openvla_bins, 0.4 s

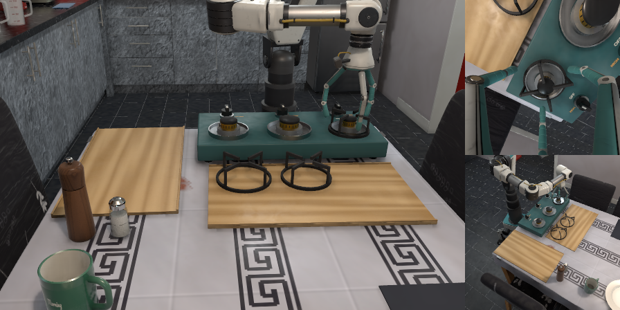R 337 -107 1241, -1 90 44, -8 -44 90, 123, tips 0 -68 199, 59 34 199, -58 34 199. Base. Camera 549, 1 -90 -44

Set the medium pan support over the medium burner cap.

90 141 57 128 130 128 208 128 123 128 132 130 128 124 131 128 128 128 128
